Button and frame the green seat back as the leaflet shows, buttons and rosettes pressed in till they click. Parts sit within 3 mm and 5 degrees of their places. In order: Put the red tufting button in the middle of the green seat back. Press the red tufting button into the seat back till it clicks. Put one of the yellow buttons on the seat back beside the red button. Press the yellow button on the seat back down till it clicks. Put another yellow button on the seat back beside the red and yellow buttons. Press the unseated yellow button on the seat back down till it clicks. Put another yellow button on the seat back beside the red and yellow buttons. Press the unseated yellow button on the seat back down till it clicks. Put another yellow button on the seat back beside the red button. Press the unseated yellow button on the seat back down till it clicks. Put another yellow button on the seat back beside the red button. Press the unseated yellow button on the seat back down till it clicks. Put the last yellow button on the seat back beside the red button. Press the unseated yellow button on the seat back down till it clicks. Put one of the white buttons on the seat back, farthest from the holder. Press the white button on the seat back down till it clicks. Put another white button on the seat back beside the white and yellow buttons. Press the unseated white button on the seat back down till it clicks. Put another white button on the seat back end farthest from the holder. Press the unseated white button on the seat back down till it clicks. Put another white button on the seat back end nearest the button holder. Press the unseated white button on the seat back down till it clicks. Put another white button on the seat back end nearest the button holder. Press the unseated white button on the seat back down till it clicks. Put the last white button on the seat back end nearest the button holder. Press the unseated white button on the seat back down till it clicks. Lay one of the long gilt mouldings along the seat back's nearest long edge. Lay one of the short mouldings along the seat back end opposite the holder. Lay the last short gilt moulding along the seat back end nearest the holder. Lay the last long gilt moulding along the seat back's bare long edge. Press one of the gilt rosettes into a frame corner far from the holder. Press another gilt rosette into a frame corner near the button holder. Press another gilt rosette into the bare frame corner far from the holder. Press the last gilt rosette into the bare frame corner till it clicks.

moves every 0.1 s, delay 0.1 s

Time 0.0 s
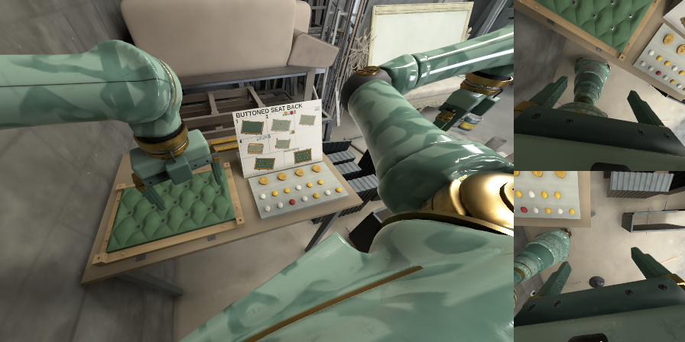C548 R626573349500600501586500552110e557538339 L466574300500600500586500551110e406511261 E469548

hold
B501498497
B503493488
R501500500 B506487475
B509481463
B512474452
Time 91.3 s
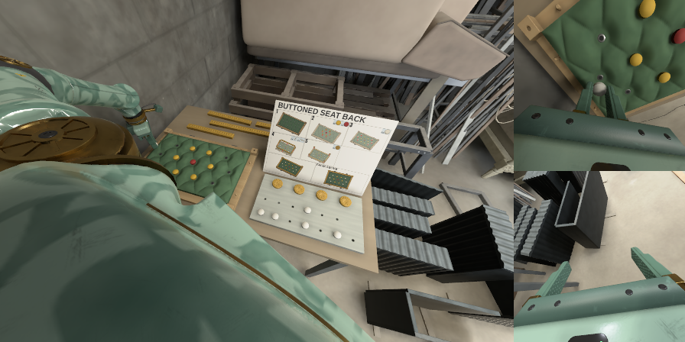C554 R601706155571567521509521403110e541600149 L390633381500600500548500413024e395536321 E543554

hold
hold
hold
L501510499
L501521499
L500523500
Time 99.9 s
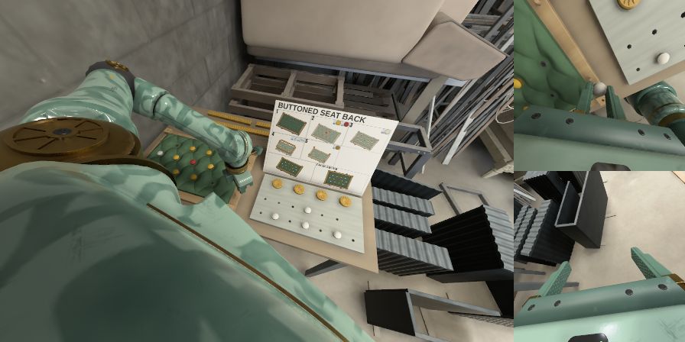C554 R601706155571567522509521403110e541600149 L484633328500600500548500412024e420546341 E543554

L459500535
L458500535
L458500535
L459500534
L458500535
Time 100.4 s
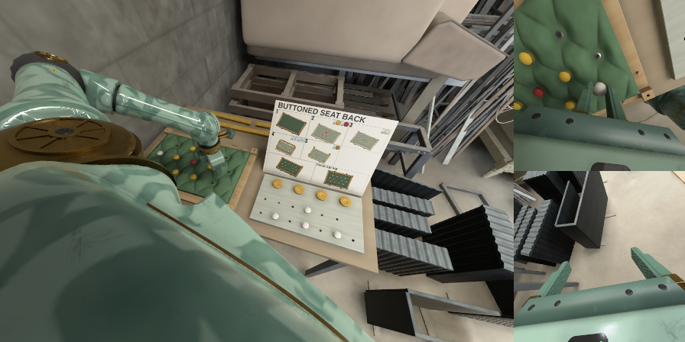C554 R601706155571567522509521403110e541600149 L461633347500600500548500412024e403538330 E543554

L459500534
L459499534
L459499535
L459500534e498501498
L458500535e501503500
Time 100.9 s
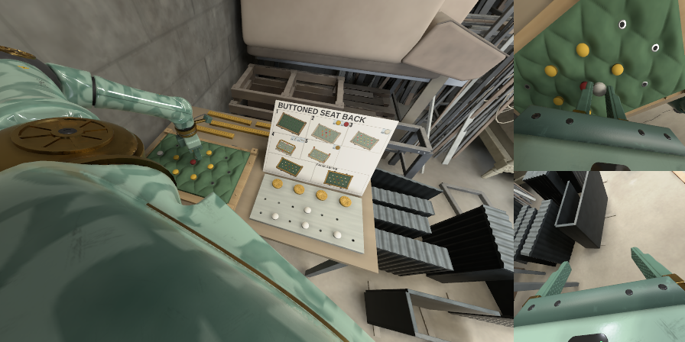C554 R601706155571567522509521403110e540600149 L436633368500600500548500412024e398535324 E543554

L459500534e504504504
L459499534
L460499534
L462500532
L470500525
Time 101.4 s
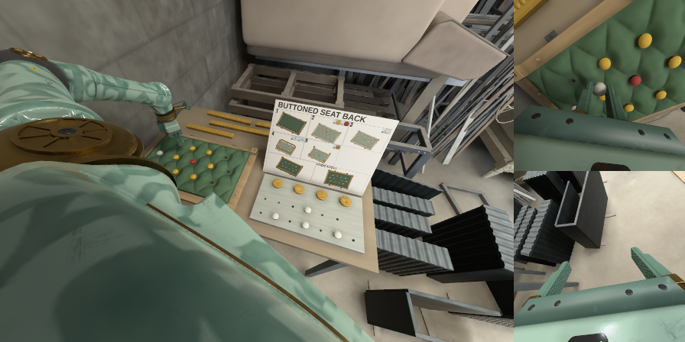C554 R601705155571567521509521403110e540600148 L416632385501600500548500412024e401536327 E543554

L480500517
L490500508
L497500502
hold
hold
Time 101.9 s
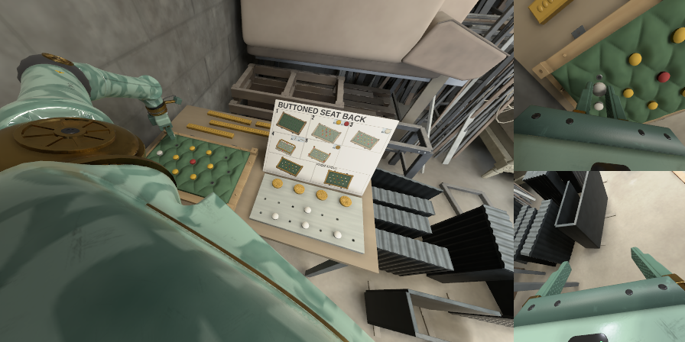C554 R601705155571567521509521403110e540600148 L406632394500600500548500412024e405540331 E543554

hold
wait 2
L500511500
L500521500
L500523500
L500520500500500500500
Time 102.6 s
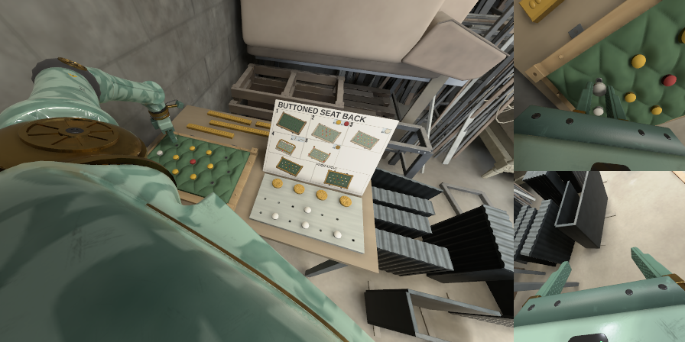C554 R601705155571567521509521403110e540600148 L406640393500600500548500412024e409543334 E543554

L500514500
L500509500500500500510
L500504500500500500508
L500500500
L500495500
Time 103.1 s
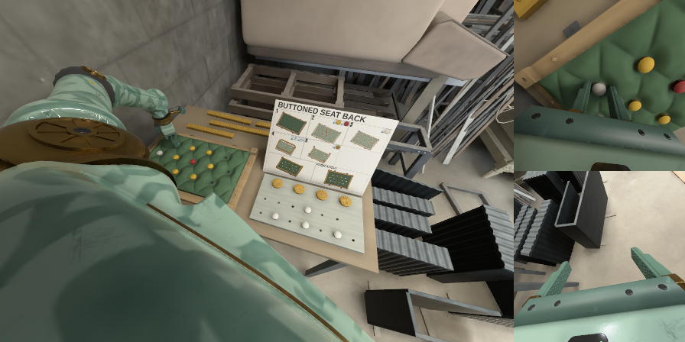C554 R601705155571567521509521403110e540600148 L406644394500600500548500412032e411546336 E543554

L499489500
L499491500
hold
hold
L500500500500500500469
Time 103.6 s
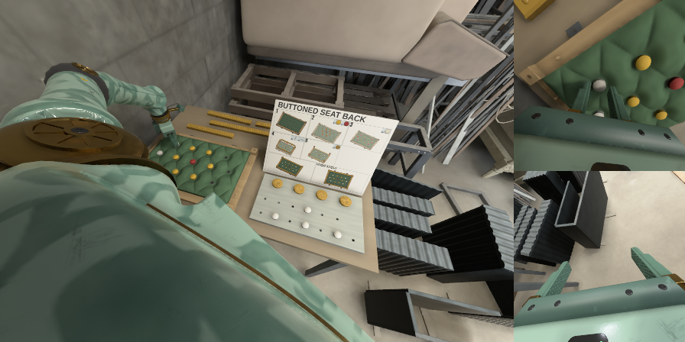C554 R601705155571567521509521403110e540600148 L406641394500600500548500412032e410544335 E543554

hold
hold
hold
hold
L501504500
L500509500
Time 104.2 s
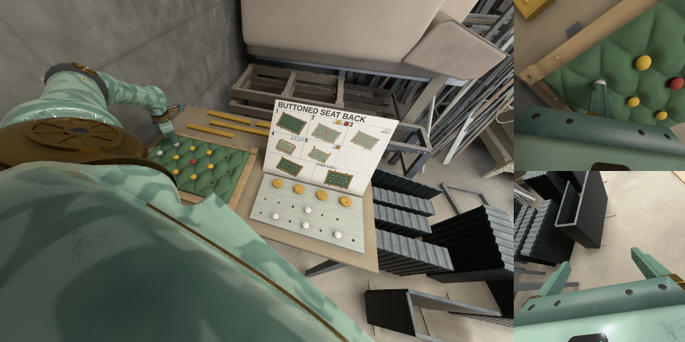C554 R601705155571567521509521403110e540600148 L406641394500600500548500412000e410545335 E543554

L500511500
L499512500
hold
L500512500
L500512500499500500500
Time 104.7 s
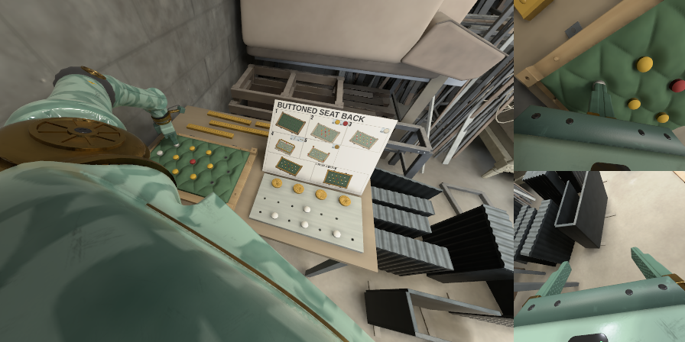C554 R600706155571567522509522403110e539600149 L405643395500600501548500412000e411546336 E543554

hold
L500510499
L500500499
L502489497499500500517
L514480488
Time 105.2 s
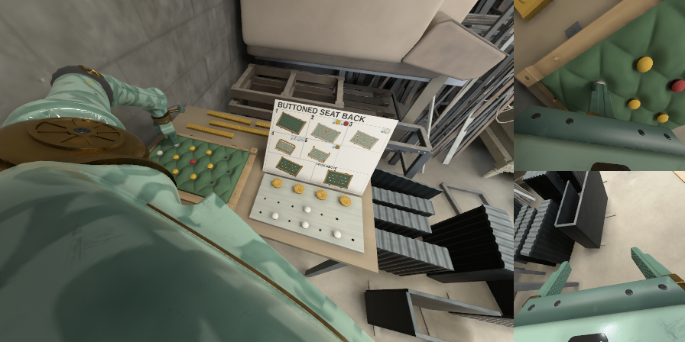C554 R601705155571567521509521403110e540600148 L406643394500600500548500412000e410545335 E543554

L529478476500500500537
L538486470
L542495468500500500503
L543499468
L544500466
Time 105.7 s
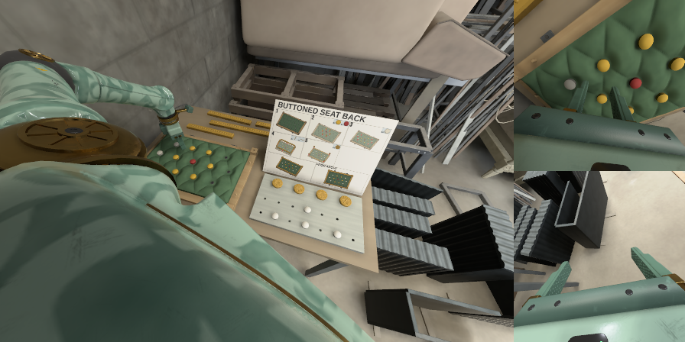C554 R601705155571567521509521403110e540600148 L421635382500600500548500413040e400536327 E543554

L544500466
L543500466
L544500466
L544500466
L543500467
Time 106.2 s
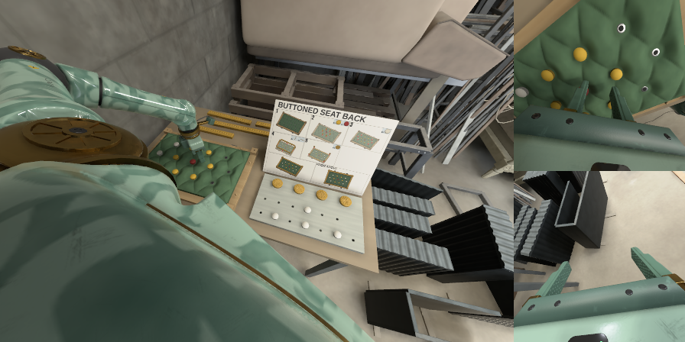C554 R601705155571567521509521403110e540600148 L445635363500600500548500413040e400536327 E543554

L543500467
L543500466
L543500466
L544500467e526514519
L543500467e531514520
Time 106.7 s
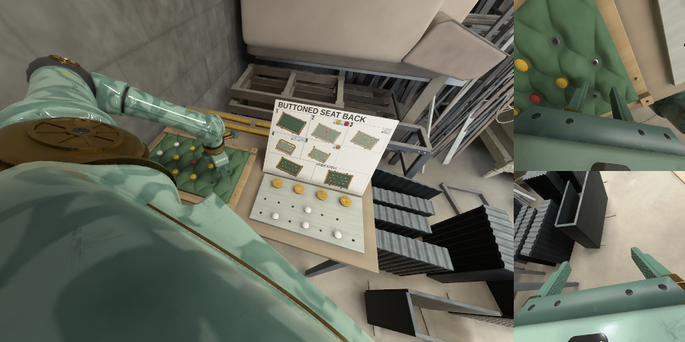C554 R601705155571567521509521403110e540600148 L469635344500600500548500412040e408542333 E543554

L543499467e535515520
L543500466
L543499467
L543499467
L543500466
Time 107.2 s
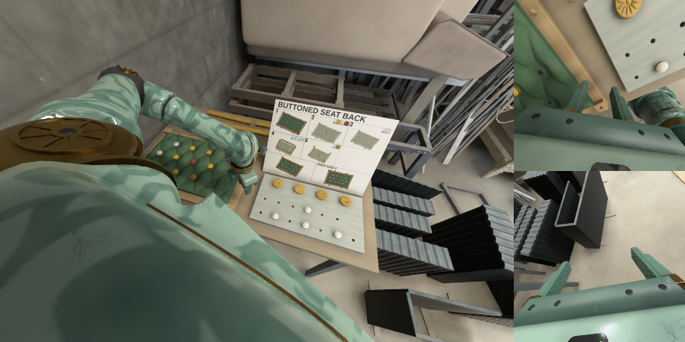C554 R601705155571567521509521403110e540599148 L492634326500600500548500412040e428550344 E543554

L543501466
L542503467
L538506471
L524513481
L509518492
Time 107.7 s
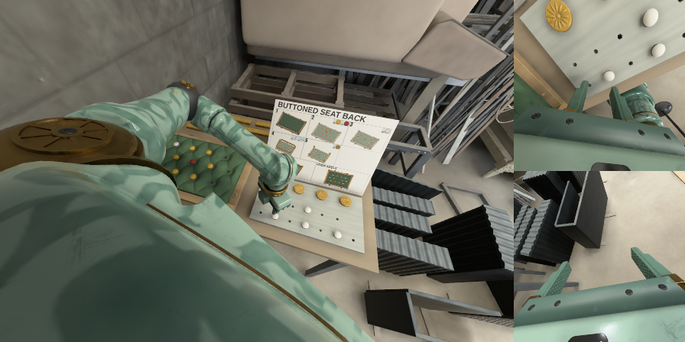C554 R601705155571567521509521403110e539599148 L515636308499600500548500413040e457560347 E543554

L501513498
hold
L500500500
hold
hold
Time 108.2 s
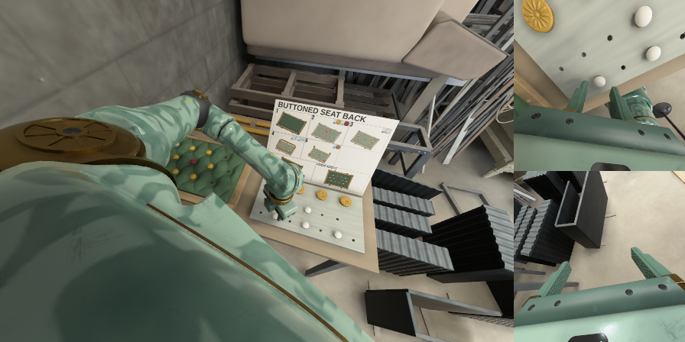C554 R601705155571567521509521403110e540599148 L517641306500600499548500412040e460564345 E543554

hold
hold
hold
L500510500
L500519501
L500520501
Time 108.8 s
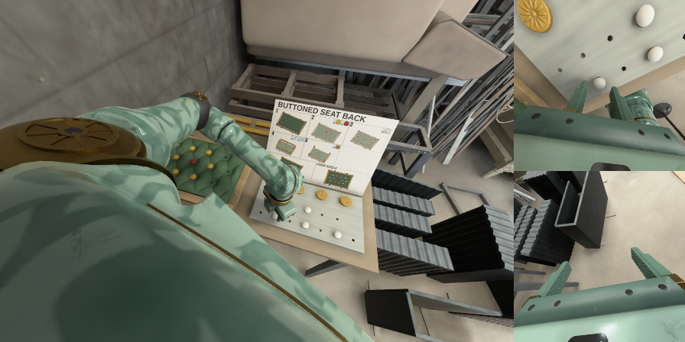C554 R601705155571567521509521403110e540599148 L517644306500600499548500413040e460565345 E543554

L500515500
L500508500
L500502500
hold
L499500500500500499460
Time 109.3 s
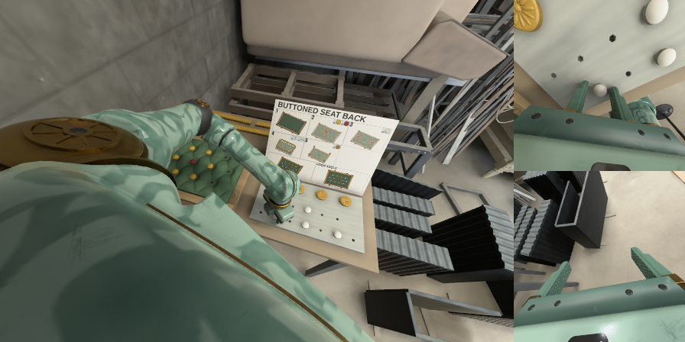C554 R601705155571567521509521403110e540599148 L517650306500600499548499412040e460569343 E543554

hold
hold
hold
L500498500
L500487500
L498474501
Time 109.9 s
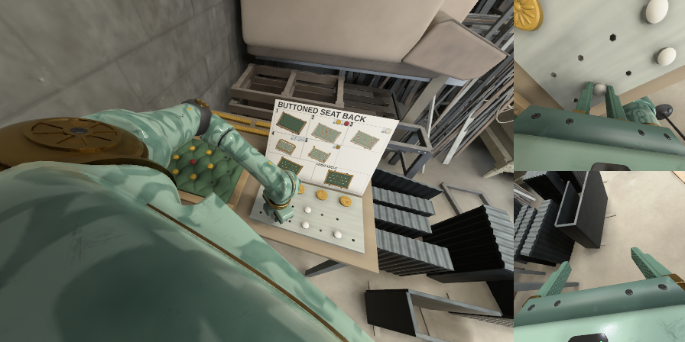C554 R601705155571567521509521403110e540599148 L517649306501600499548499412024e460568343 E543554

L489465505
L477462509
L464472515
L453487520
L449496522
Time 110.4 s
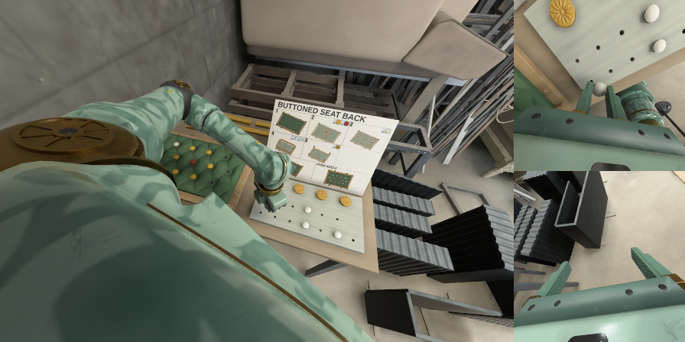C554 R601705155571567521509521403110e539599148 L508633310501600499548499412024e448558347 E543554

L448499522
L449500522
L449500522
L448500522500500501500
L448500522
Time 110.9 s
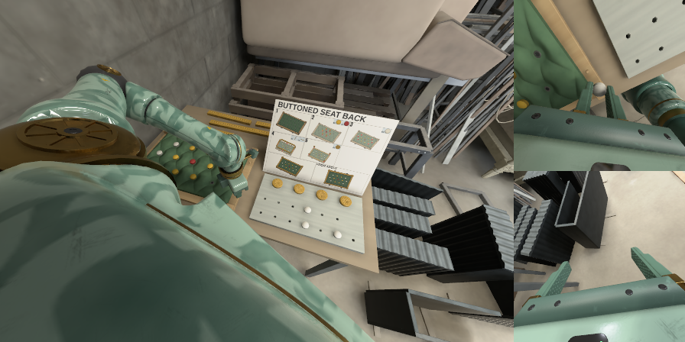C554 R601705155571567522509521403110e540599148 L480632323501600499548499412024e415546338 E543554

L449500522
L450500522
L449499523
L448499523e477482471
L449499522e481485473
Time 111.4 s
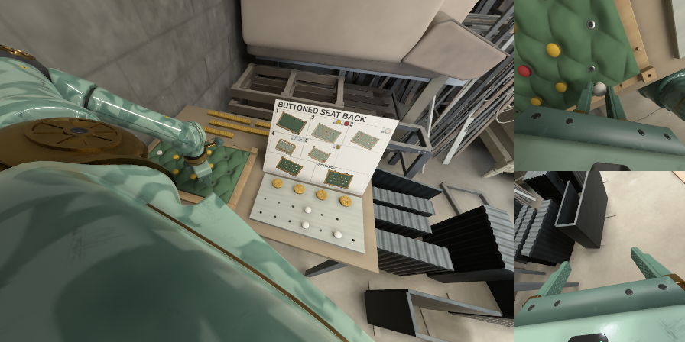C554 R601705155571567522509521403110e540599148 L452632335501600499549499413024e396532322 E543554

L450500522e486487478
L449500522500500501500e490490482
L449500522e492493485
L449499522e494495488
L449499522e495498490
